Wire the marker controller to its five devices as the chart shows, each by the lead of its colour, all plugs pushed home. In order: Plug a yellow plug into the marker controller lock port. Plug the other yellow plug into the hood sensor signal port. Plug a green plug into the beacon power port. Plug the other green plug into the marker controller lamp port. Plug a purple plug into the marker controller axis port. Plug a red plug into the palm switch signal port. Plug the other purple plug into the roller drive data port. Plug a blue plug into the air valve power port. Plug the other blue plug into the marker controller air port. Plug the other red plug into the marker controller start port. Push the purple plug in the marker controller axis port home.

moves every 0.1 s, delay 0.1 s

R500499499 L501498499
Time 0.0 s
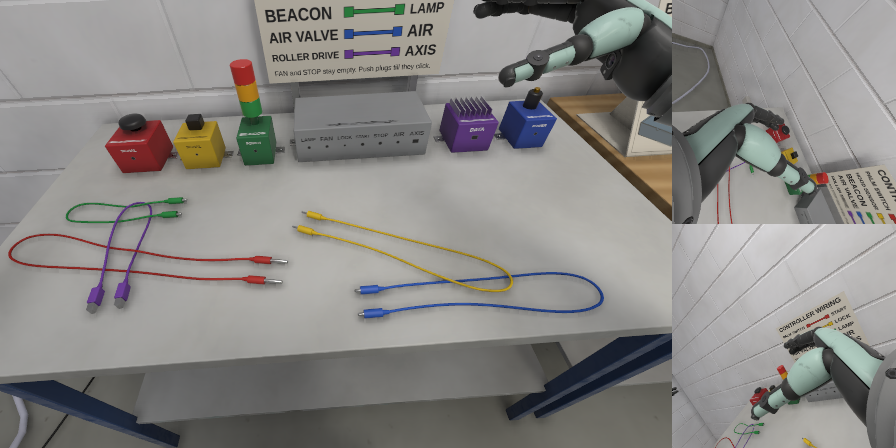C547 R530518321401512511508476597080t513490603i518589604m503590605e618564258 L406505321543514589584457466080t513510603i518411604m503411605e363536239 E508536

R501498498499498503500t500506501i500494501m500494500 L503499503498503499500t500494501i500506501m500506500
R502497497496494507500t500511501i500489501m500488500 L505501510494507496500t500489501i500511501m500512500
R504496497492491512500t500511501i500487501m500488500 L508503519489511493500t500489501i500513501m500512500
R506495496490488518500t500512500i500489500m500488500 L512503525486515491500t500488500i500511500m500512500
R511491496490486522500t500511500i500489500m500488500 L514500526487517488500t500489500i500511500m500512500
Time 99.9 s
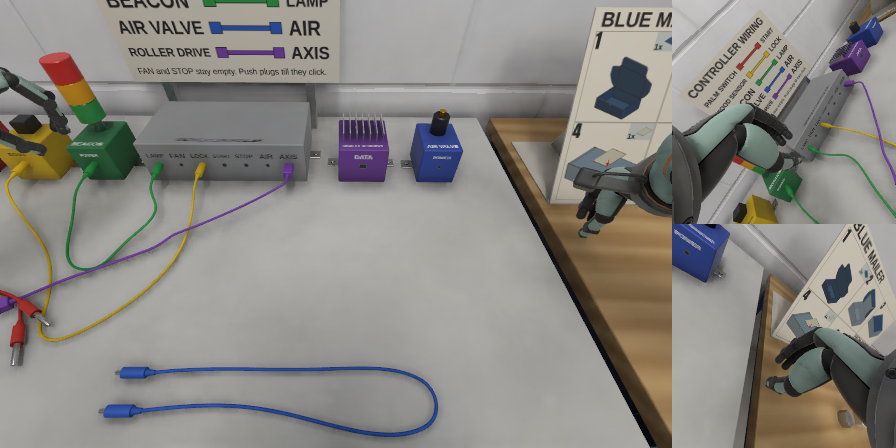C549 R585578323501600501550499587021t513522605i518556605m504556605e628544251 L410551335513595527458530414021t512477605i518444606m503444605e368521235 E500534

Le494523506
L499499498e492534509
Le492546513
L499499498e495552518
Le501554523
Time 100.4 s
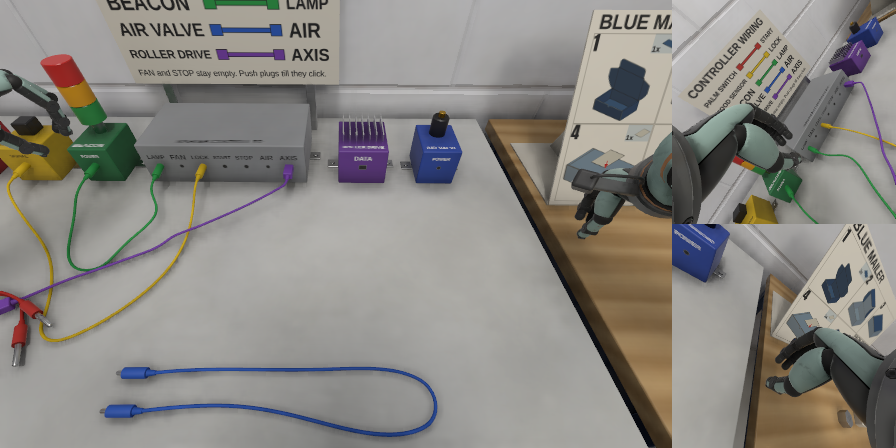C549 R585578323501600501550499587021t513522605i518556605m504556605e628544251 L410552335513595527458530414021t512477605i518444606m503444605e365535239 E500534

Le507553527
Le513549528
Le518547530
Le524542533
L501498499e529538535
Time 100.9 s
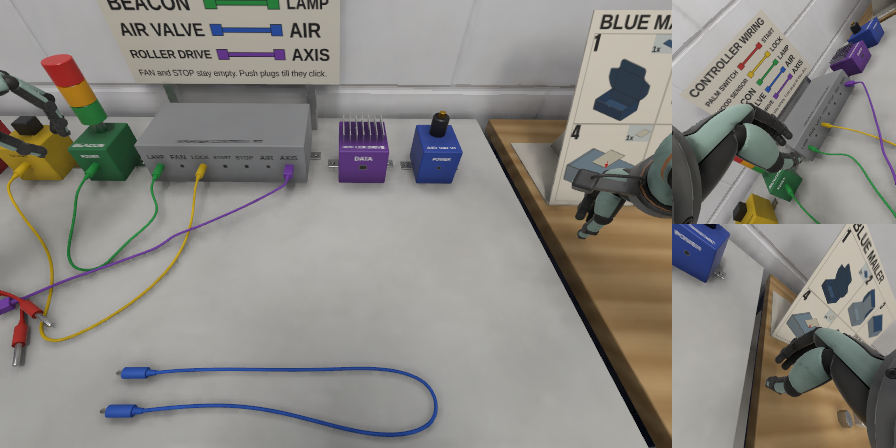C549 R585578323501600501550499587021t513522605i518556605m504556605e628544251 L410552335514595527458530414021t512477605i518444606m503444605e369563252 E500534

Le525527528
hold
L502497499
hold
hold
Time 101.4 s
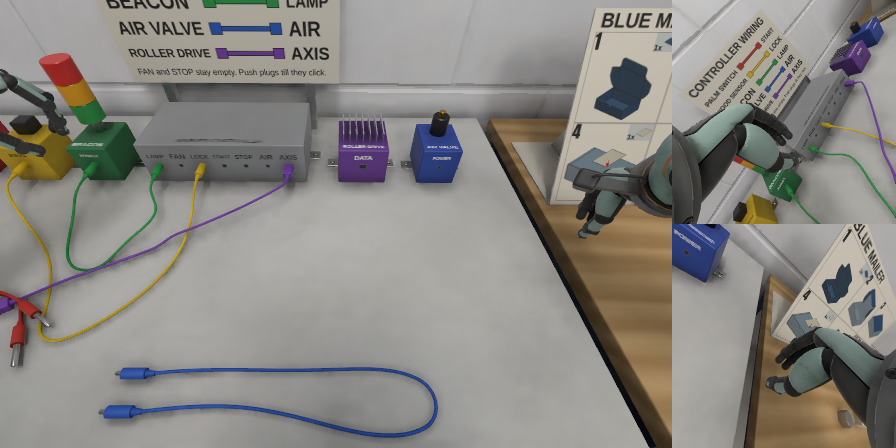C549 R585578323501600501550499587021t513522605i518556605m504556605e628544251 L410552335513596526458530414021t512477605i518444606m503444605e378574262 E500534

hold
B500502500
B499508500
B498514500
B498520500
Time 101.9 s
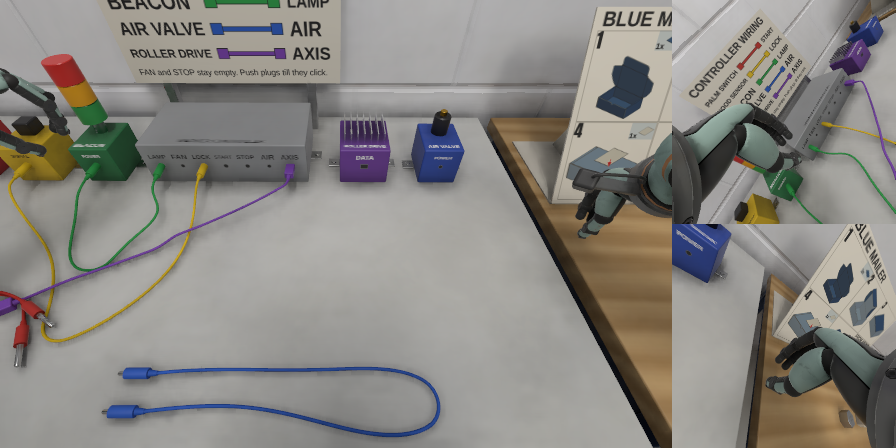C549 R584579323500600500550500587021t513522605i518556605m504556605e627544251 L410551335513596526458529414021t512477605i518444606m503444605e378574262 E500534

B497525500
B496531500
B496537500
B495542499
B494546499
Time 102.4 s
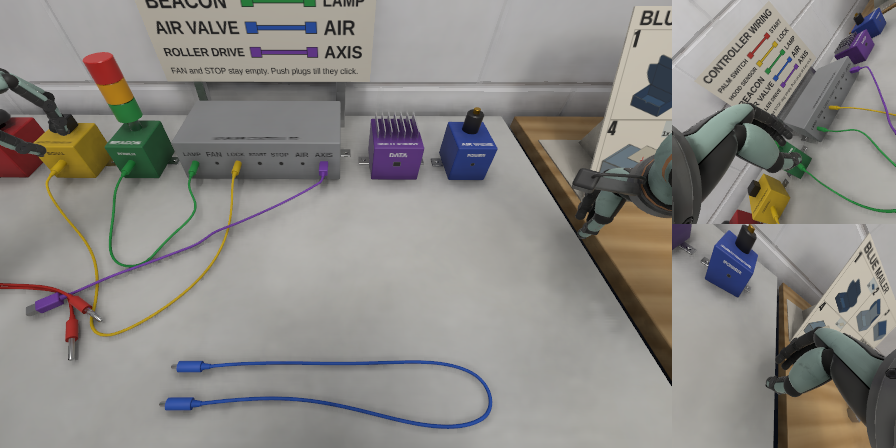C549 R584579323500600501550499587021t513522605i518556605m504556605e629544251 L410551335513596526458529414021t512477605i518444606m503444605e380574262 E500534

B494551500
B493555500
B493559500
B493562500
B492565499
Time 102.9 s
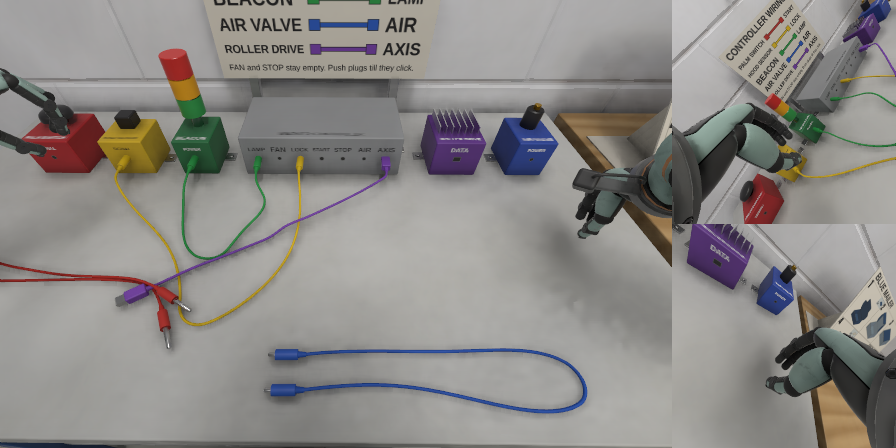C549 R585578323500600501550499587021t513522605i518556605m504556605e631544251 L410551335513596526458529414021t512477605i518444606m503444605e381574263 E500534

B492568499
B492570500
B491570500
B491571499
B492572499
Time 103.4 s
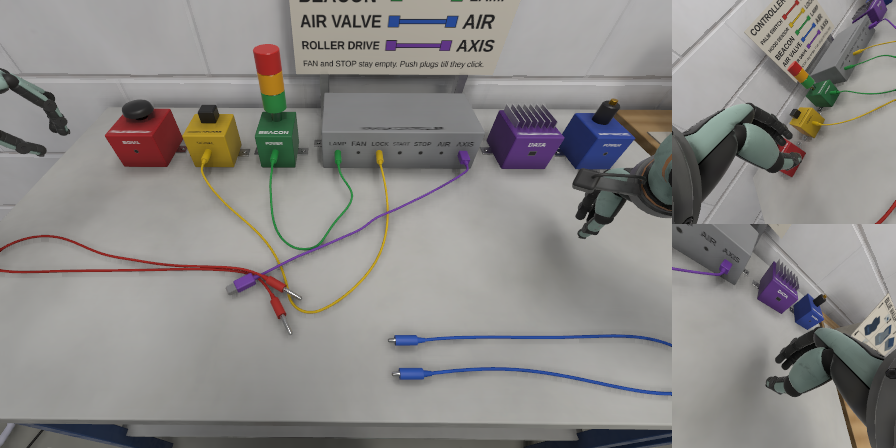C549 R585578323501600501550499587021t513522605i518556605m504556605e632544251 L410552335513596526458529414021t512477605i518444606m503444605e382574263 E500534

B492572500
B491571500
L500499499 B491571500
B492570499
B492567499
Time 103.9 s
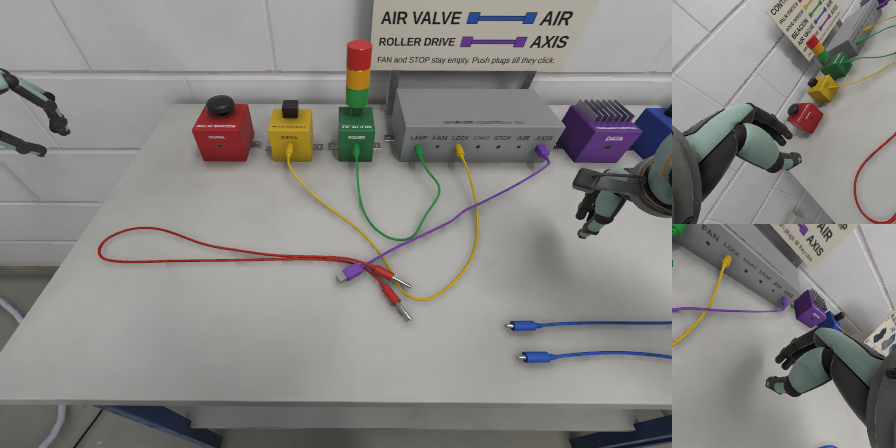C549 R585578323501600501550499587021t513522605i518556605m504556605e631544251 L410552335513596526458530414021t512477605i518444606m503444605e382574263 E500534

B492564500
B493560500
B493557500
B493554500
B494550499
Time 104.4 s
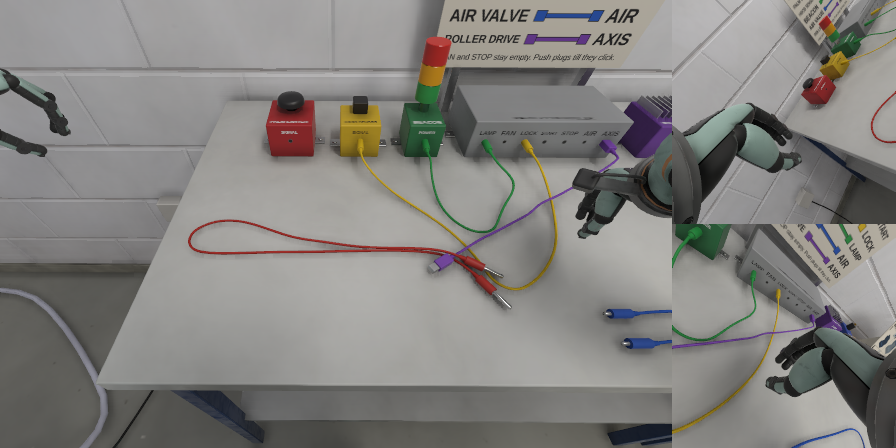C549 R585578323501600501550499587021t513522605i518556605m504556605e631544251 L410552335513596526458529414021t512477605i518444606m503444605e381574263 E500534

B495545499
B496540500
B496535500
B496529500
B497524500
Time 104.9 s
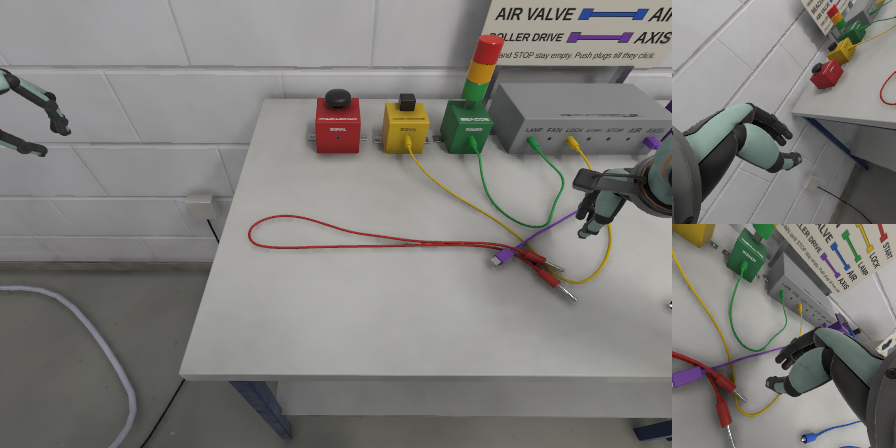C549 R585578323501600500550499587021t513522605i518556605m504556605e630544251 L410552335513596526458529414021t512477605i518444606m503444605e381574262 E500534

B498518500
B499512500
B499506500
hold
hold
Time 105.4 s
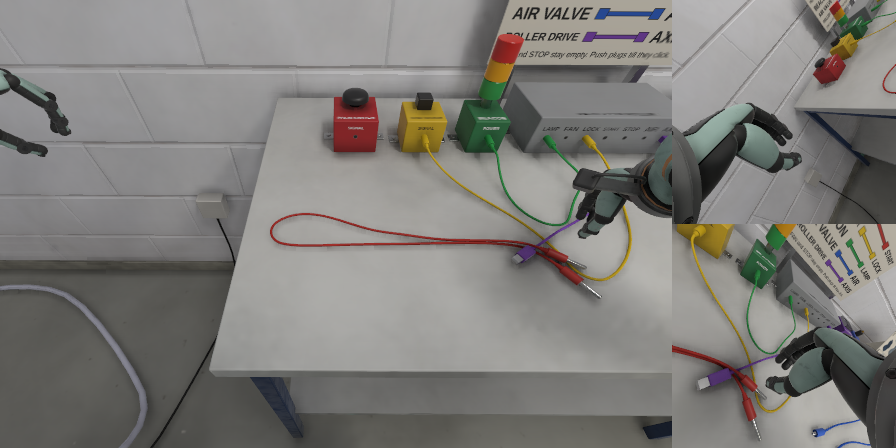C549 R585578323501600501550499587021t513522605i518556605m504556605e628544251 L410552335513596526458530414021t512477605i518444606m503444605e379574262 E500534

hold
hold
hold
R498513499501501502500t500504500i500497500m500497500
R497528499501503503500t500505499i500497499m500498499
